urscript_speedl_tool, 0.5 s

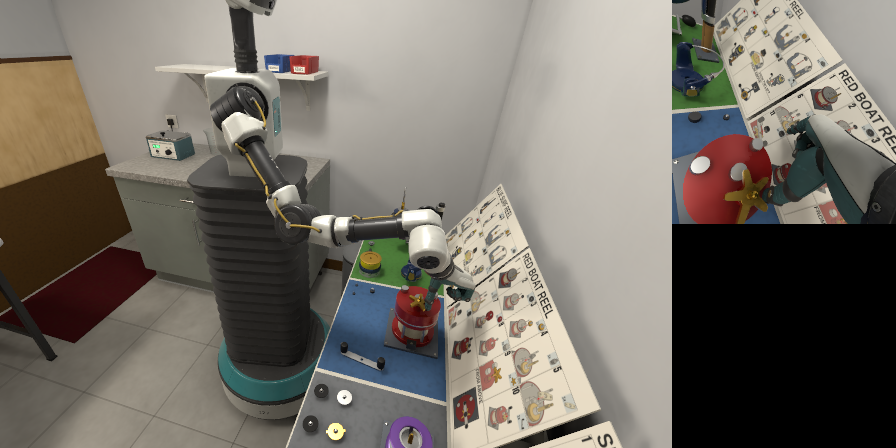R 286 563 589, 0 100 0, 92 0 40, 63, tips 15 -4 124, 15 106 124, 6 44 75, -10 40 66, -22 39 59. Base. Camera 712, 1 51 86, 100 -2 0

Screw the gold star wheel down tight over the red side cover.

speedl(in_tool([0.057, -0.037, 0.002, 0.00, 0.00, -0.01]), a=5)
rq_move(84)
set_thumb([0.003, 0.001, 0.001])
set_index([0.000, 0.000, 0.000])
set_middle([0.000, 0.000, 0.000])
set_ring([0.000, 0.000, 0.000])
set_little([0.000, 0.000, 0.000])
set_base([0.000, 0.000, 0.000])
